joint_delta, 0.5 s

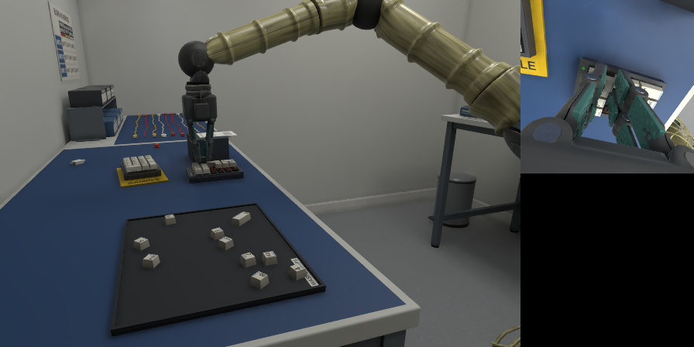R joints 137 36 29 84 -48 -71 92, 829 -378 921, 0 0 -100, -95 -32 0, 15. Torso joints 444. Camera 652 521 1129, 3 -96 -28, -100 -3 -1

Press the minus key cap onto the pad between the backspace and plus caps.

R494499497503499510502485
